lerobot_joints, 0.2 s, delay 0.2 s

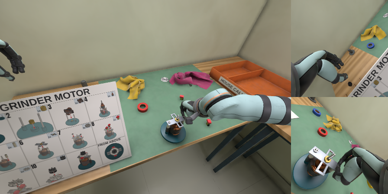R joints 73 79 -67 131 74 -79 95, 473 -211 91, -1 0 -100, 99 11 -1, 0, tips 14 28 90, 16 46 91, 6 37 53. L joints 126 96 -88 116 118 -93 82, 483 307 327, 0 0 -100, -99 -12 0, 23, tips 13 -22 104, 20 -57 105, 5 -57 106. Torso joints 201. Base. Camera 174 -9 507, 72 -8 -69, -10 -100 2
{"right_j1.pos": 73.0, "right_j2.pos": 79.1, "right_j3.pos": -66.7, "right_j4.pos": 131.4, "right_j5.pos": 73.7, "right_j6.pos": -79.4, "right_j7.pos": 95.4, "right_grip.pos": 1, "right_thumb_x.pos": 14.4, "right_thumb_y.pos": 28.3, "right_thumb_z.pos": 89.6, "right_index_x.pos": 15.8, "right_index_y.pos": 45.6, "right_index_z.pos": 90.6, "right_middle_x.pos": 5.7, "right_middle_y.pos": 37.0, "right_middle_z.pos": 53.3, "left_j1.pos": 126.1, "left_j2.pos": 96.4, "left_j3.pos": -88.2, "left_j4.pos": 116.1, "left_j5.pos": 118.1, "left_j6.pos": -93.5, "left_j7.pos": 82.2, "left_grip.pos": 28, "left_thumb_x.pos": 12.8, "left_thumb_y.pos": -21.7, "left_thumb_z.pos": 104.1, "left_index_x.pos": 20.1, "left_index_y.pos": -57.0, "left_index_z.pos": 105.1, "left_middle_x.pos": 4.9, "left_middle_y.pos": -57.0, "left_middle_z.pos": 105.6, "t1.pos": 201.4, "forward.pos": 0.0, "left.pos": 0.0, "turn_left.pos": 0.0}

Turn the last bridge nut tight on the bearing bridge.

{"right_j1.pos": 84.4, "right_j2.pos": 67.0, "right_j3.pos": -76.3, "right_j4.pos": 128.7, "right_j5.pos": 93.2, "right_j6.pos": -119.1, "right_j7.pos": 155.4, "right_grip.pos": 0, "right_thumb_x.pos": 15.8, "right_thumb_y.pos": 34.8, "right_thumb_z.pos": 86.6, "right_index_x.pos": 16.8, "right_index_y.pos": 39.8, "right_index_z.pos": 87.9, "right_middle_x.pos": 5.7, "right_middle_y.pos": 36.9, "right_middle_z.pos": 53.3, "left_j1.pos": 126.1, "left_j2.pos": 96.4, "left_j3.pos": -88.2, "left_j4.pos": 116.1, "left_j5.pos": 118.1, "left_j6.pos": -93.5, "left_j7.pos": 82.2, "left_grip.pos": 28, "left_thumb_x.pos": 12.8, "left_thumb_y.pos": -21.7, "left_thumb_z.pos": 104.1, "left_index_x.pos": 20.0, "left_index_y.pos": -56.9, "left_index_z.pos": 105.0, "left_middle_x.pos": 4.9, "left_middle_y.pos": -57.1, "left_middle_z.pos": 105.5, "t1.pos": 201.3, "forward.pos": 0.0, "left.pos": -0.1, "turn_left.pos": 0.0}
